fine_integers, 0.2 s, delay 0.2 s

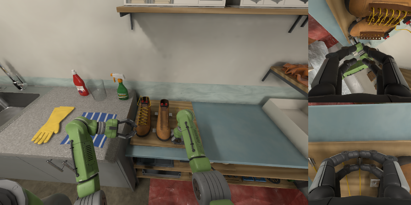R 532 -131 10, 0 0 -100, 0 100 0, 0, tips 18 -7 131, 18 7 131, -18 8 131, -18 -9 131. L 484 148 195, 34 -82 -46, 83 3 56, 14, tips 18 15 147, 18 -15 147, -18 -15 147, -18 15 147. Base. Camera 115 15 729, 74 4 -67, 6 -100 1
53164,-13083,989,-27,31409,-55,0,1842,-699,13092,1842,657,13103,-1842,826,13096,-1842,-850,13106,48435,14760,19541,16507,12305,-3051,1395,1842,1504,14686,1842,-1490,14677,-1842,-1457,14667,-1842,1457,14666,0,0,0

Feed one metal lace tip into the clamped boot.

53150,-13097,1252,-26,31427,-55,0,1842,-499,12892,1842,154,12756,-1842,210,12747,-1842,-238,12756,48451,14755,19536,16507,12307,-3053,1431,1842,1451,14663,1842,-1542,14617,-1842,-1478,14675,-1842,1476,14673,14,-6,0
